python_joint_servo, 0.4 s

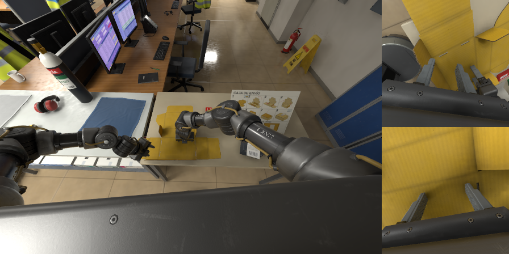R joints 63 -10 -121 50 -50 -17 -21, 522 1 16, 21 -2 -98, -8 -100 0, 80. L joints 60 45 -103 111 -38 -37 8, 426 210 105, 26 -24 -93, 73 -58 36, 44. Torso joints 931. Base. Head -4 57. Camera 117 -6 813, 54 -4 -84, -8 -100 0
right.servo_j([1.099, -0.177, -2.107, 0.869, -0.870, -0.289, -0.365])
right.gripper.move(0.080)
left.servo_j([1.039, 0.777, -1.806, 1.942, -0.670, -0.638, 0.144])
left.gripper.move(0.044)
torso.move(0.931)
base.move(0.000, 0.000, 0.000)
head.move(-0.077, 1.000)

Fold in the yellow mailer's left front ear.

right.servo_j([1.079, -0.190, -2.119, 0.821, -0.854, -0.272, -0.386])
left.servo_j([0.859, 0.870, -1.786, 2.176, -0.642, -0.924, 0.667])
left.gripper.move(0.056)
